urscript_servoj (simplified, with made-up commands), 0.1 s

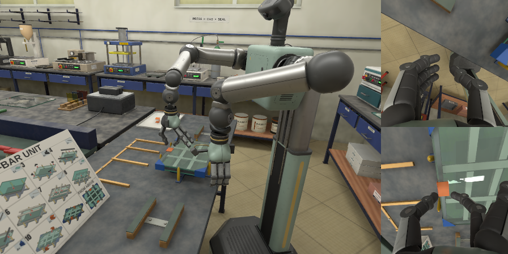R joints 97 6 -111 83 -71 9 12, 538 4 966, 0 0 -100, -90 43 0, 24, tips 0 -22 145, 23 102 130, 0 20 146, -23 100 132. L joints 118 69 -132 122 -73 0 -131, 407 373 989, -1 1 -100, -1 -100 -1, 20, tips 0 20 145, 23 -18 147, 0 -18 147, -23 -18 147. Torso joints 821. Base. Camera 625 1061 1456, -16 -92 -36, -99 16 3
right: servoj([1.6852, 0.1030, -1.9360, 1.4418, -1.2336, 0.1532, 0.2141])
right: rq_move(206)
right: set_thumb([0.000, -0.022, 0.145])
right: set_index([0.023, 0.102, 0.130])
right: set_middle([0.000, 0.020, 0.146])
right: set_ring([-0.023, 0.100, 0.132])
left: servoj([2.0672, 1.2077, -2.2993, 2.1379, -1.2721, 0.0059, -2.2872])
left: rq_move(214)
left: set_thumb([0.000, 0.020, 0.145])
left: set_index([0.023, -0.018, 0.147])
left: set_middle([0.000, -0.018, 0.147])
left: set_ring([-0.023, -0.018, 0.147])
set_torso([0.821])
set_base([0.000, 0.000, 0.0000])

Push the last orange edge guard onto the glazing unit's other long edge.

right: rq_move(209)
right: set_thumb([0.000, -0.021, 0.145])
right: set_index([0.023, 0.102, 0.129])
right: set_middle([0.000, 0.019, 0.147])
right: set_ring([-0.023, 0.103, 0.130])
left: servoj([2.0673, 1.2090, -2.2998, 2.1388, -1.2722, 0.0049, -2.2876])
left: set_middle([0.000, -0.019, 0.147])
set_base([0.000, 0.000, 0.0005])
